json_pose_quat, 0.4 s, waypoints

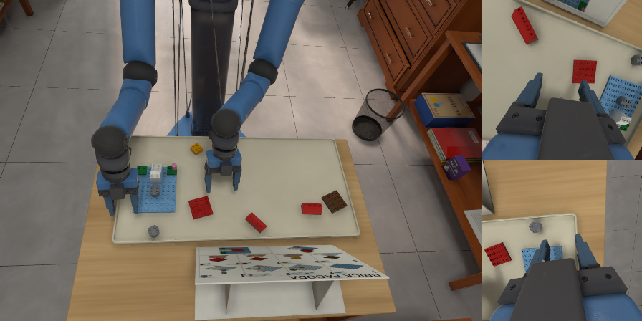R 620 -261 104, 34 0 -94, 9 -100 3, 51. L 546 12 83, 35 0 -94, 11 -99 5, 73. Base. Camera 986 -70 949, -52 14 -84, 8 99 12
{"right": {"position": [0.620, -0.261, 0.104], "rotation": [0.007, 0.984, 0.046, 0.173], "gripper": 0.051}, "left": {"position": [0.546, 0.012, 0.083], "rotation": [0.012, 0.982, 0.059, 0.178], "gripper": 0.073}, "base": [0.000, 0.000, 0.000]}

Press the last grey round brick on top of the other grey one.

{"right": {"position": [0.658, -0.189, 0.067], "rotation": [-0.020, 0.978, 0.116, 0.173]}, "left": {"position": [0.556, 0.136, 0.085], "rotation": [0.001, 0.978, 0.114, 0.174]}}
